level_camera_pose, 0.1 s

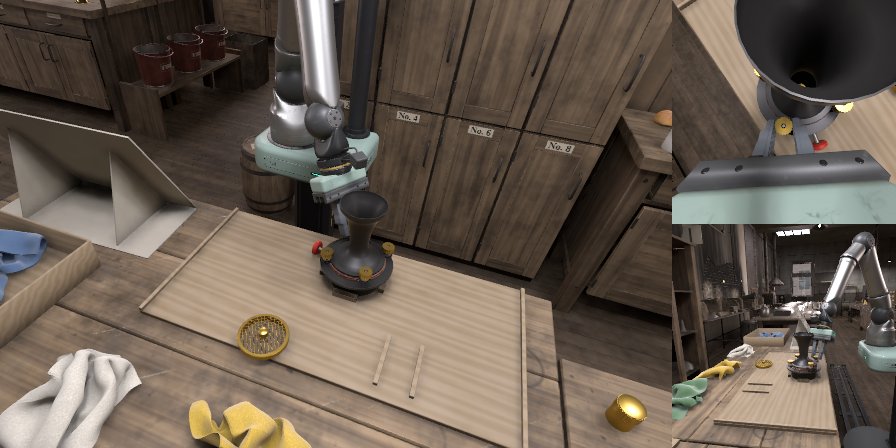R 62 520 644, 29 89 -35, -77 0 -64, 24. Camera 610, 4 62 78, 100 -6 0
R516630411529589465423500436024

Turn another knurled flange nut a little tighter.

R515630411521589460411500454015
